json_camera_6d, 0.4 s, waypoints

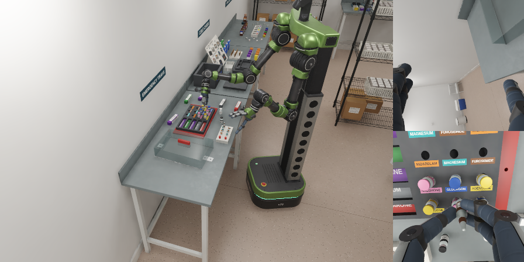R 68 -222 2321, 2 80 60, 27 -59 76, 4, tips 0 -10 145, 12 11 146, -12 11 146. L 237 -44 1767, -82 55 -16, 32 66 68, 126, tips 0 75 145, 12 -74 147, -12 -74 147. Base. Camera 1364, -2 -79 -61
{"right": {"position": [0.068, -0.222, 2.321], "rotation": [-0.964, -0.144, 0.224, 0.266, -0.587, 0.765], "gripper": 0.004, "thumb": [0.000, -0.010, 0.145], "index": [0.012, 0.011, 0.146], "middle": [-0.012, 0.011, 0.146]}, "left": {"position": [0.237, -0.044, 1.767], "rotation": [-0.478, -0.507, 0.718, 0.317, 0.663, 0.679], "gripper": 0.126, "thumb": [0.000, 0.075, 0.145], "index": [0.012, -0.074, 0.147], "middle": [-0.012, -0.074, 0.147]}, "base": [0.000, 0.000, 0.000]}

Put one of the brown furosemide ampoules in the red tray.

{"right": {"position": [0.005, -0.240, 2.397], "rotation": [-0.904, -0.251, 0.347, 0.428, -0.554, 0.714], "gripper": 0.000, "thumb": [0.000, -0.002, 0.142], "index": [0.012, 0.005, 0.144], "middle": [-0.012, 0.004, 0.144]}, "left": {"position": [0.237, -0.044, 1.767], "rotation": [-0.478, -0.506, 0.718, 0.317, 0.663, 0.679], "gripper": 0.126, "thumb": [0.000, 0.075, 0.145], "index": [0.012, -0.074, 0.147], "middle": [-0.012, -0.074, 0.147]}, "base": [0.000, 0.000, 0.000]}
